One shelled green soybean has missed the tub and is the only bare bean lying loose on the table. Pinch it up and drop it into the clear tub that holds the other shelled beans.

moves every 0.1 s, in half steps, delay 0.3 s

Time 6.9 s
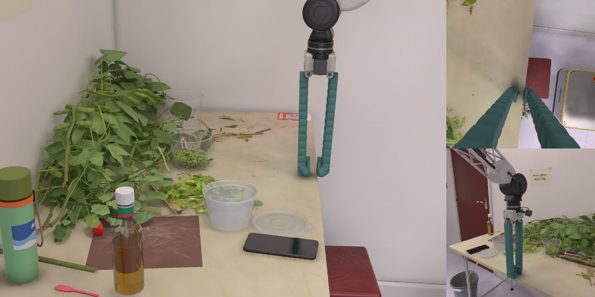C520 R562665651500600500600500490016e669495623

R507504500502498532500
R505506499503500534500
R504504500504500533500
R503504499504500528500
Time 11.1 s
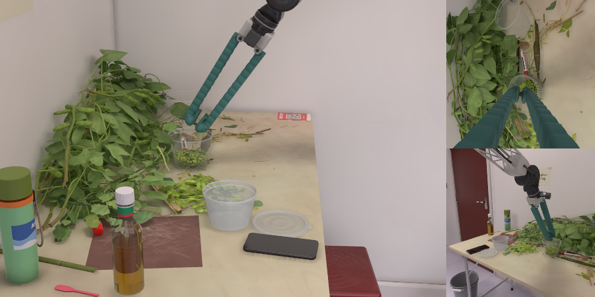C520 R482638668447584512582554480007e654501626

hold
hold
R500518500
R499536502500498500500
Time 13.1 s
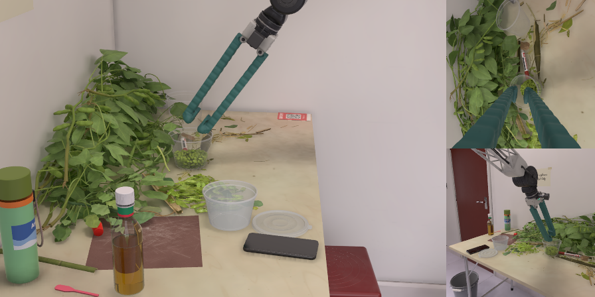C520 R484637667445583513580556480020e658499625

R549468488
R533480492
R514494497
R505496499
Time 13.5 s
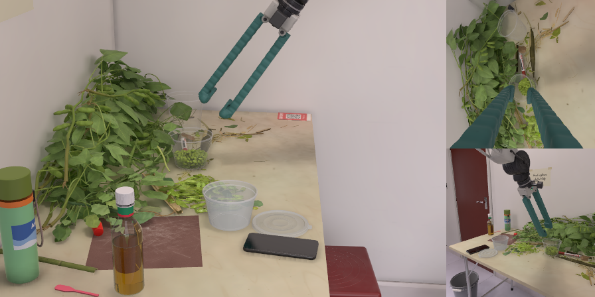C520 R498623664445582513580557480044e674494621

R500498500
R500500500
hold
hold
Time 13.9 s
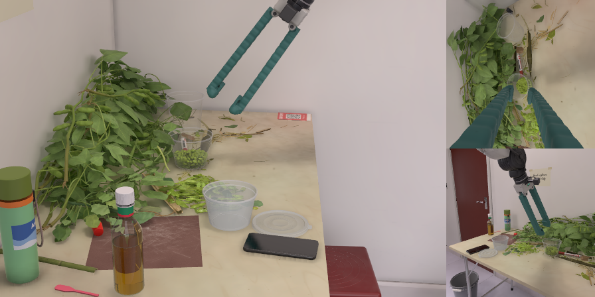C520 R502620663445583513580556480045e679493620

hold
hold
hold
hold
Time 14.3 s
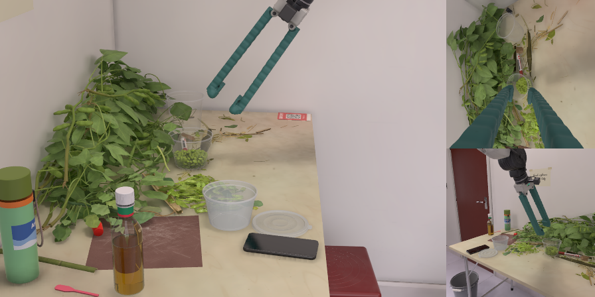C520 R502620663445583513580556480045e678493620

hold
hold
hold
hold
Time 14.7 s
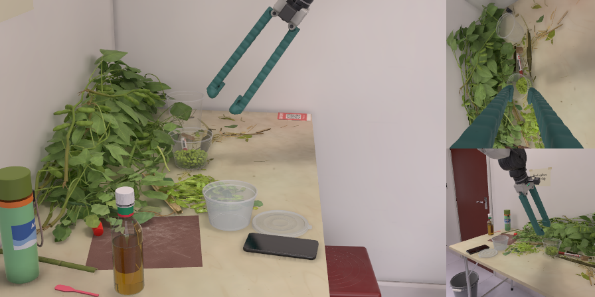C520 R502620663445583513580556480045e678493620

hold
hold
hold
hold
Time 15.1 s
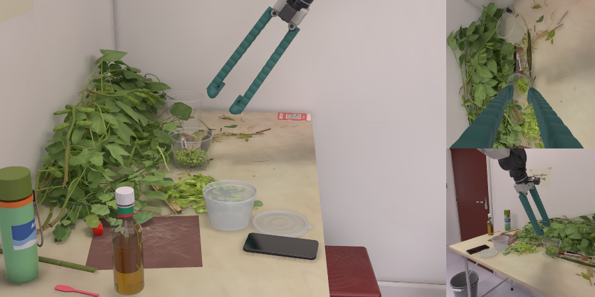C520 R502620663445583513580556480045e678493620

hold
hold
hold
hold
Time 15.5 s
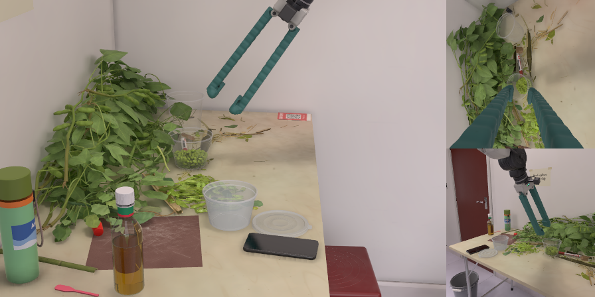C520 R502620663445583513580556480045e678493620

hold
hold
hold
hold
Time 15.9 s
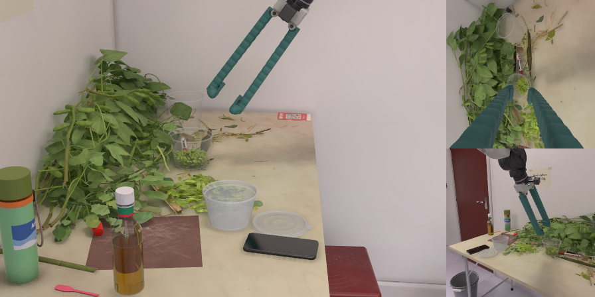C520 R502620663445583513580556480045e678493620

hold
hold
hold
hold
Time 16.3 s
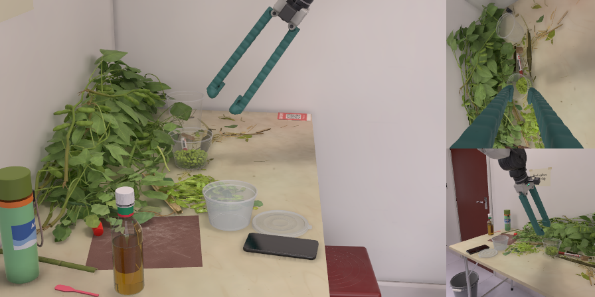C520 R502620663445583513580556480045e678493620

hold
hold
hold
hold
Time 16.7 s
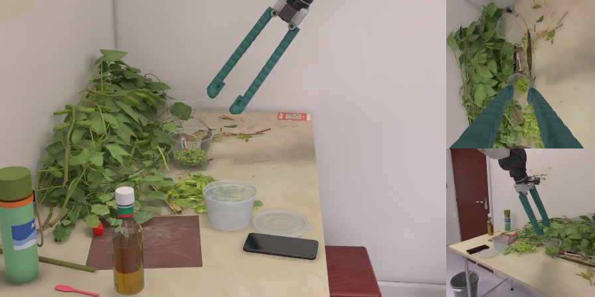C520 R502620663445583513580556480045e678493620

done
